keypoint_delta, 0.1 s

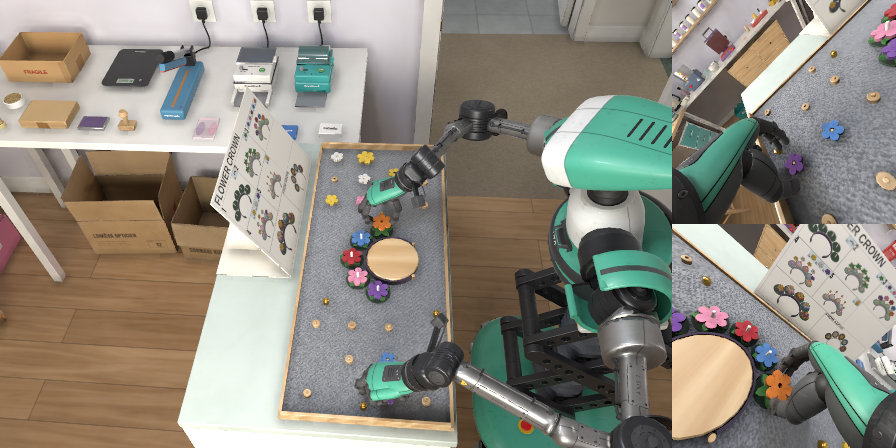R 63 1138 977, 1 100 0, -100 0 10, 39, tips 15 19 124, 23 72 125, 7 73 125, -11 43 56, -22 42 51. L 51 1144 518, 1 100 0, 97 -1 -24, 51, tips 14 -13 124, 24 -80 125, 6 -80 126, -10 -40 66, -21 -39 59. Base. Camera 1190, -3 76 65, 100 5 0

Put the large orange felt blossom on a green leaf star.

R500502500485501501514501499t501514497i499493499m500492498r500500500l500500500 L500500500496500501504500499t500500500i500500500m500501500r500500500l500500499 B500500500
